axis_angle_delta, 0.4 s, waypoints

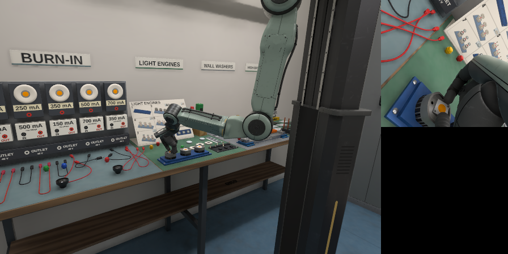R 430 -306 847, -27 -18 -94, 48 -87 2, 8, tips 23 37 129, 24 74 130, 8 54 79, -13 50 70. Base. Camera 400 723 1233, -6 -97 -24, -100 6 2

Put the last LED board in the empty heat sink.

position: 0.1 0.2 -0.2; rotation: -0.61 -0.26 0.75 0.2; gripper: 0.0; thumb: 0.0 0.4 -0.2; index: 0.0 -0.3 -0.1; middle: 0.0 0.0 0.0; ring: 0.0 0.0 0.0
base: 0.0 0.0 0.0
